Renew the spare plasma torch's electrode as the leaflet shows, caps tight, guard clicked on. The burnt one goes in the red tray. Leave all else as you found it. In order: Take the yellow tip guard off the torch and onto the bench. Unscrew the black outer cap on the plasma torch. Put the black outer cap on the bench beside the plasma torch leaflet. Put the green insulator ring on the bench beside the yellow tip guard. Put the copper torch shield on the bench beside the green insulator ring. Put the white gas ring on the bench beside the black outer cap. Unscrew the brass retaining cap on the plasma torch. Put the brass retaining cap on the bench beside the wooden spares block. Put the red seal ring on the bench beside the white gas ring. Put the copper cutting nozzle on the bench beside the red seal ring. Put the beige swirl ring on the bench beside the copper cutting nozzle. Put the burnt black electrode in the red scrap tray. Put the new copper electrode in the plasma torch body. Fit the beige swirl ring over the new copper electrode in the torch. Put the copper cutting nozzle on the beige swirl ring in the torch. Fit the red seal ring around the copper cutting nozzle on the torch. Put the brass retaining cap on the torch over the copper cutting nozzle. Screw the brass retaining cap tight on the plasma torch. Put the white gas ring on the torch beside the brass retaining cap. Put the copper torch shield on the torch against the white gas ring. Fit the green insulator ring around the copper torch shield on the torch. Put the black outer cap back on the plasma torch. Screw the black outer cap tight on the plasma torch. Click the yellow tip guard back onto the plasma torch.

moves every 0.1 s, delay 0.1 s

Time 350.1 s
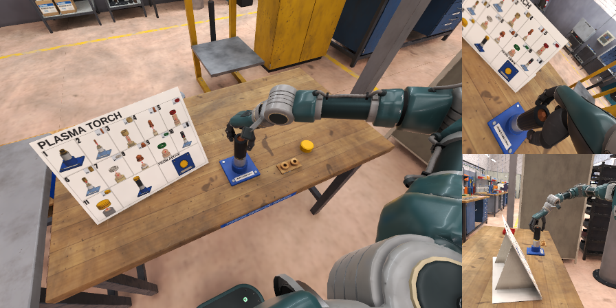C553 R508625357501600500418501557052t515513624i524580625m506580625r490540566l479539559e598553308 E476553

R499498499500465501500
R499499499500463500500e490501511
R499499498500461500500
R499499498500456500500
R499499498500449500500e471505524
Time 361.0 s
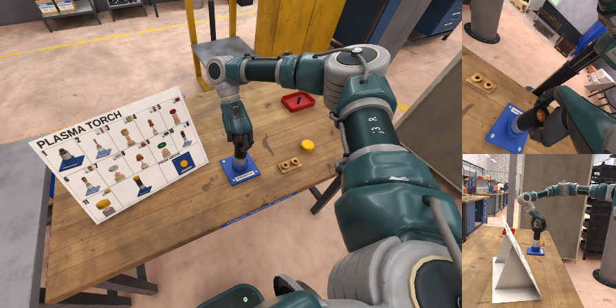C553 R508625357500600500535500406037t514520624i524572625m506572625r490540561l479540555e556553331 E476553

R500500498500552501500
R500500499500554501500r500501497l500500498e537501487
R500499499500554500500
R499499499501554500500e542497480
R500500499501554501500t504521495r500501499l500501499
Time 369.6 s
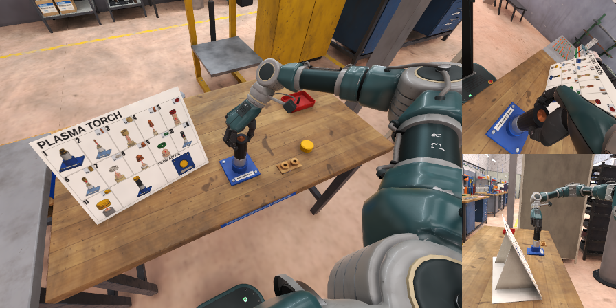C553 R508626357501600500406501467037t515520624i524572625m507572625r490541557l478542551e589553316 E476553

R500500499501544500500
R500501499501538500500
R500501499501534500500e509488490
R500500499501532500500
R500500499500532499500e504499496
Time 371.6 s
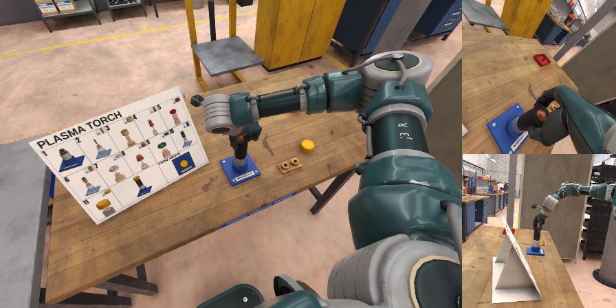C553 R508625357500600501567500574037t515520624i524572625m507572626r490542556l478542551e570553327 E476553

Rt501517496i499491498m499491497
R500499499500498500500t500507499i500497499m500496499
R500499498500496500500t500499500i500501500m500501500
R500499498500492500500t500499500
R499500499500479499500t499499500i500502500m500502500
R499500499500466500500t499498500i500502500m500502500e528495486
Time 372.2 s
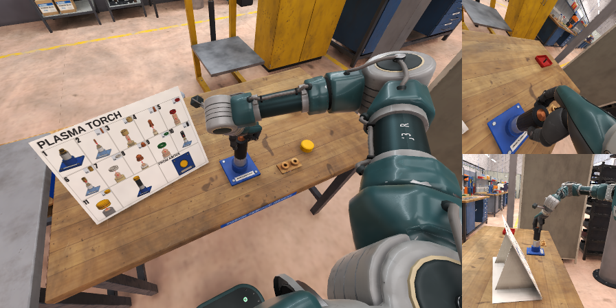C553 R508625357500600500563500578040t516518625i524573626m506574626r490542556l478542551e572553326 E476553

R500500499500454500500t499496500i500505500m500505500r500500501l500500501
R500499498500447500500t500494500i500506500m500506500r500499502l501498503e545494472
R500499498500444500500t500496500r500498506l500499503
R500499498500445500500t500499500r500499504l501498505
R500500499500451500500i499501500e528495475
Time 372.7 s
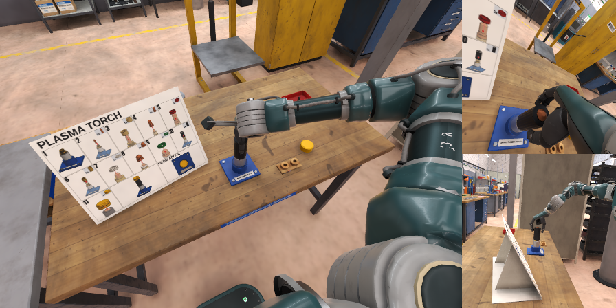C553 R508625357501600499488501599052t515513625i524579625m506580626r490541559l478540554e589551316 E476553

R499500499500457501500r500500502l500500503
R498499499500461501500l500500502
R499499499500464501500r500500502
R500499500500467501500r500500502
R500499500500469501500r500500502l501500501
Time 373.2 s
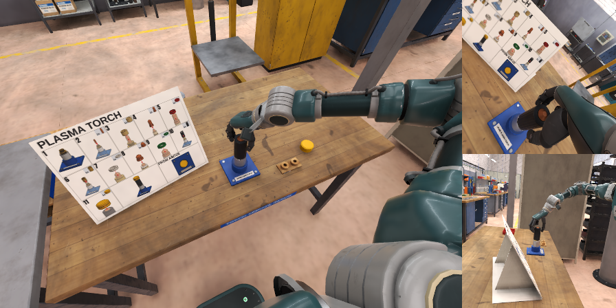C553 R508625357501600500419501558052t515513625i523580625m506581626r490540563l478539558e597549309 E476553

R499499499500469500500r500500502
R499499498500467500500
R499499498500465500500
R499499498500462501500
R499499498500455500500
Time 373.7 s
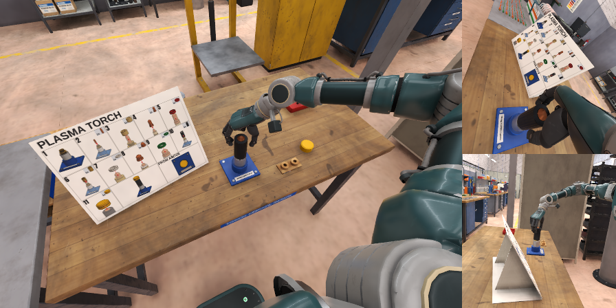C553 R508625357501600500401501511052t515513625i523580625m506581626r490540566l479539559e594550311 E476553

R499499498500449500500
R498499499499445500500e460507528
R499499499499444500500
R499499498500444499500e453502526
R500500498500444499500
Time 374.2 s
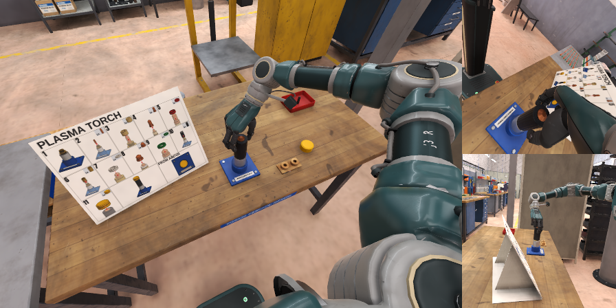C553 R508625357499600500436499423052t515513625i523580625m506581626r490540566l479539559e574555325 E476553

R500499498501443499500e455498519
R500499498500443499500
R500498499501444498500
R500499500501451498500e472495507
R500499499501470498500
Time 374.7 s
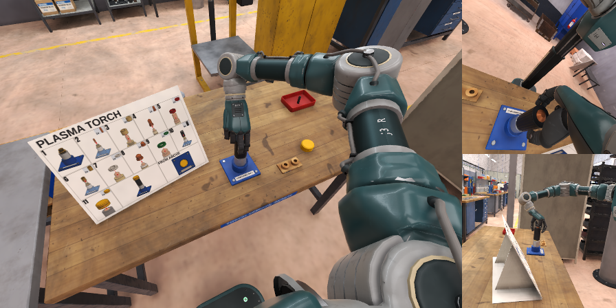C553 R508624356499600500530500405052t515513625i523580625m506581626r490540566l479539559e557553331 E476553

R501499499
hold
hold
R499500499500500500500
Rt500501500i500499500m500498500
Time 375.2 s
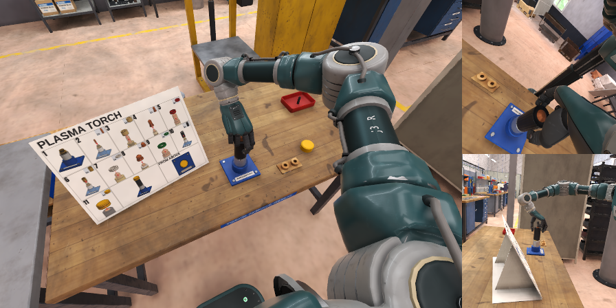C553 R508625357500600500546500411052t515513625i523580625m506581626r490540566l479539559e555553332 E476553

Rt500505500i500495500m500494500
R500499499
Rt500505500i500495500m500494500
Rt500504500i500495500m500494500
Rt500504500i500495500m500494500
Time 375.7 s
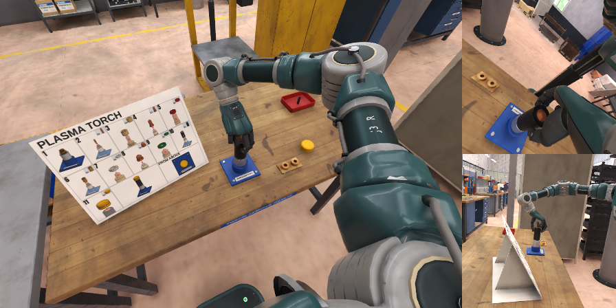C553 R508625357500600500546500411042t515518625i523575625m506575626r490540566l479539559e555553332 E476553

Rt500499500i500495500m500499499
Rt500506499i500498499m500496498
Rt501515497i500494499m500492497r500500498l500500498
Rt502523495i499491498m500489497r500500497
Rt502522495i499490498m499488497l501500497
R500499498500505500500t502522494i499489497m499487496r500500497
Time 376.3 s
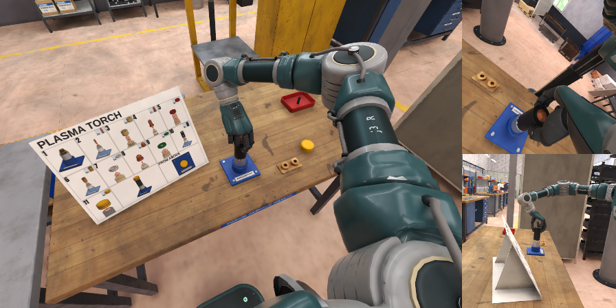C553 R508625357500600500546500411037t515520624i524572625m507573625r490540563l479540558e555553332 E476553

R500499498500514500500t502522495r500500497l501501498
R500500498501528500500i499489498l500500498
R500500498501542500500r500500497l500500498e521504495
R500500499500551500500
R500500499500553500500r500501497l500501498e535501488
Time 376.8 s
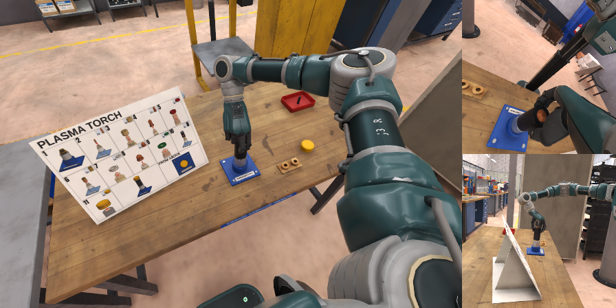C553 R508625357500600500501500400037t515520624i524571625m506572625r490540560l479540554e563554330 E476553

R500500499501554501500
R500500499501554501500
R500500499500554501500r500501499l500501498e544498477
R500500499500554500500
R500500499501554500500
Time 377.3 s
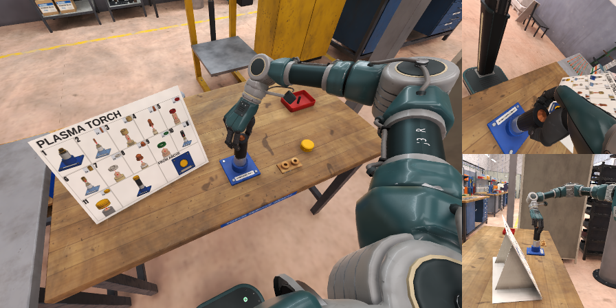C553 R508625357500600500419500441037t515520624i524572625m506572625r490541557l478541552e584553320 E476553

R501500499501554500500r500501499
R501500498501548501500
R501500498501540501500
R500500499501534500500e509485490
R500500498501532499500
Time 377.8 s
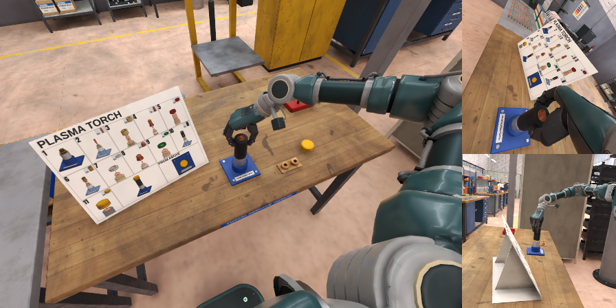C553 R508625357500600500401500514037t515521624i524572626m506572625r490542556l478542551e596552311 E476553

R500500498501532499500e506496494
R500500498500532500500
R500500498500533500500
R500500498500535500500
R500500498501538500500
